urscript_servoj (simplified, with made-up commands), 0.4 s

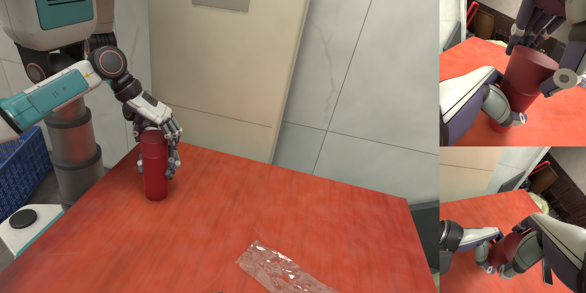R joints 2 26 -54 132 -8 -83 41, 285 -10 182, -3 -1 -100, 95 32 -3, 80, tips 15 0 122, 21 94 122, 4 96 123, -12 95 119, -28 94 102. L joints -23 18 -31 102 20 -6 51, 290 -28 90, 17 -84 -52, -98 -20 1, 58, tips 15 -8 123, 21 -81 123, 4 -81 123, -12 -83 119, -27 -76 107. Torso joints 441. Camera 598 -579 594, -20 81 -55, 95 30 9
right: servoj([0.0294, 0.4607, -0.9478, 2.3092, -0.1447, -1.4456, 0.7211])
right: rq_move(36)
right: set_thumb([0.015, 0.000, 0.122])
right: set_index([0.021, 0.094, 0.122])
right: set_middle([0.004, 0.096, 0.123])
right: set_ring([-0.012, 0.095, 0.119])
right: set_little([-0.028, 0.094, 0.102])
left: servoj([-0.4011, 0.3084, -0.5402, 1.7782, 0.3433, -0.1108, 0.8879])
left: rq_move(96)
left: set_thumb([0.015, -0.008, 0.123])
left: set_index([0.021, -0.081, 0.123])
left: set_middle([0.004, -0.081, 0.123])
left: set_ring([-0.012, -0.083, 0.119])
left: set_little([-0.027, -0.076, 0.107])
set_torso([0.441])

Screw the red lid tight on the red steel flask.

right: servoj([0.3474, 0.7310, -1.0894, 2.2571, 0.5634, -1.0729, 0.0693])
right: rq_move(34)
right: set_thumb([0.015, -0.001, 0.122])
right: set_index([0.021, 0.095, 0.122])
right: set_middle([0.004, 0.095, 0.123])
right: set_ring([-0.012, 0.096, 0.119])
right: set_little([-0.028, 0.095, 0.102])
left: servoj([-0.3992, 0.3100, -0.5423, 1.7735, 0.3453, -0.1061, 0.8892])
left: rq_move(136)
left: set_thumb([0.015, -0.054, 0.107])
left: set_index([0.021, -0.054, 0.119])
left: set_middle([0.005, -0.060, 0.117])
left: set_ring([-0.012, -0.073, 0.119])
left: set_little([-0.027, -0.075, 0.107])
set_torso([0.442])
